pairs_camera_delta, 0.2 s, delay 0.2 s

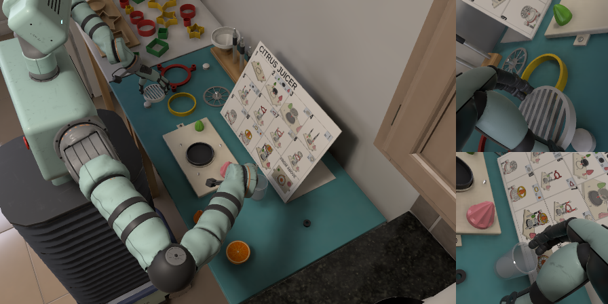R 51 94 1254, 0 59 81, 35 -76 55, 65, tips 12 0 104, 17 78 106, 4 78 105. L -259 -212 1567, 0 59 81, -100 2 -1, 72, tips 13 2 104, 18 -82 105, 3 -82 105. Base. Camera 1999, -1 -59 -81

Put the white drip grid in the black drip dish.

R: position x=+0 y=-1 z=+0 grip=-1 thumb thumb_x=+0 thumb_y=+0 thumb_z=+0 middle middle_x=+0 middle_y=+1 middle_z=+1 | L: position x=+55 y=+54 z=-61 rotation rx=-0.2 ry=-1.3 rz=-2.2 grip=-14 thumb thumb_x=+1 thumb_y=-19 thumb_z=+1 index index_x=+0 index_y=+12 index_z=+1 middle middle_x=+0 middle_y=+6 middle_z=+0 | base forward=+0 left=+0 turn_left=+0.0
